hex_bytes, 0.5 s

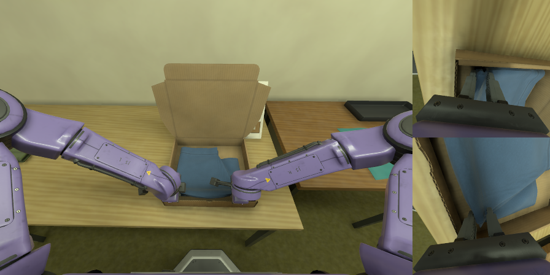R 114 601 247, 1 95 30, 2 -30 95, 26. L -118 601 253, 1 95 30, 2 -30 95, 26. Base. Head 0 48. Camera 641, 0 74 67, 100 0 0

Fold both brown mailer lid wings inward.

7E98494D6903807807B9A80C8474CD8DB7FE7EEBA4800800800800800
